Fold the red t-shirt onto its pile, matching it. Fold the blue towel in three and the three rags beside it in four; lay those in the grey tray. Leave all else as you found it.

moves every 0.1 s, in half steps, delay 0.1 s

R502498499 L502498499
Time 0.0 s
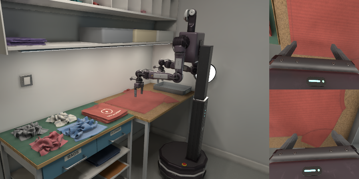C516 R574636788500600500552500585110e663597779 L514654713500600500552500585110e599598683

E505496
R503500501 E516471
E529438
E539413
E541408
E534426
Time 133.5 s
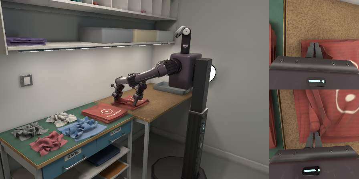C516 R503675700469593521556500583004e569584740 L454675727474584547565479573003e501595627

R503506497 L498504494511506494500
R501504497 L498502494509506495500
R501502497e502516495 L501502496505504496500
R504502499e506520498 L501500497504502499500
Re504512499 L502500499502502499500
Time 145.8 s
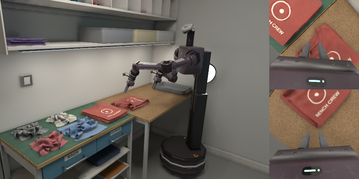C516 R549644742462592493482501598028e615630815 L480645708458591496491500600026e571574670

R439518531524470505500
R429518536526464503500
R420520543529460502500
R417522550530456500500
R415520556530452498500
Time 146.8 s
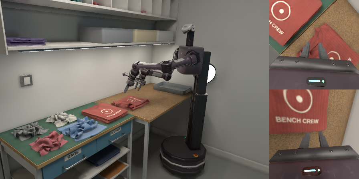C516 R507656769465593510415464539028e596624812 L480645708458591496491500600026e571574670

R452514550519436484500e457476495
R459514540515434482500e457472495
R466512534511436483500e459472495
R474510529506436485500
R482510521502438488500
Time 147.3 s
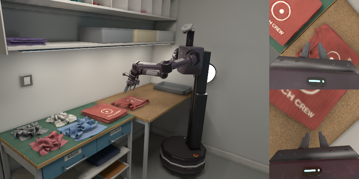C516 R494660780476597505405478477028e586618811 L480645708458591496491500600026e572574669

R487506512498442489500e467474498
R493504508497446490500e472476494
R497502501495450492500e474476497
R499500497493456495500
R500498496494464498500
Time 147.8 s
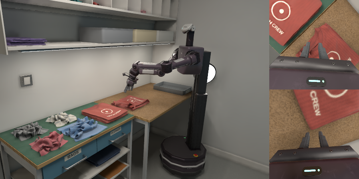C516 R491663782486599492428485432028e578612809 L480645708458591496491500600026e572574669

R501498496494470498500e483484500
R503498497494478498500
R506496496496486499500
R504496500
hold
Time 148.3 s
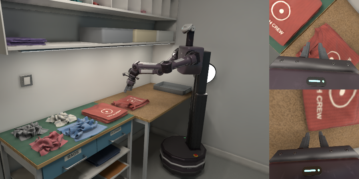C516 R491663781490598485444483419028e575609809 L480645708458591496491500600026e572574669

hold
hold
hold
R506496500
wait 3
L512500507499504497503
L523502513498508495506
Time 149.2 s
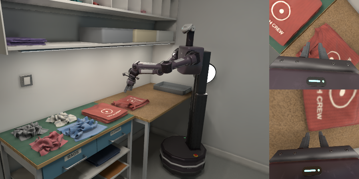C516 R491662781490598486444483419028e575609809 L480645708458591496491500600026e572574669

L533504521496512492500
L542504526495514490512
L548506531494516487500
L551508534495518485506
L553508535495520485500
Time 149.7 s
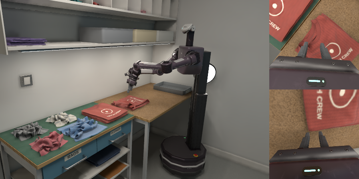C516 R491662781490598486444483419028e575609809 L488646714465594497503504600038e571574670

L555508535495520485505
L555508535493520485500e489486519
L553506535493520485506e483468522
L551504534495520485500e483466522
L553508535495520485500e484468526
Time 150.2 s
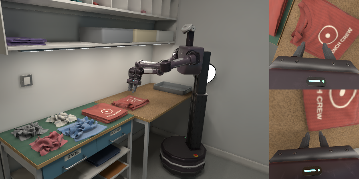C516 R491662781490599486444483419028e575609808 L503649723478597497523508597055e569571673

L558516539492518488500e488474527
L561522544492516493500e485478535
L562528546491516495500e486482538
L559526548491518495503e485480548
L559526548491518495500e484478554
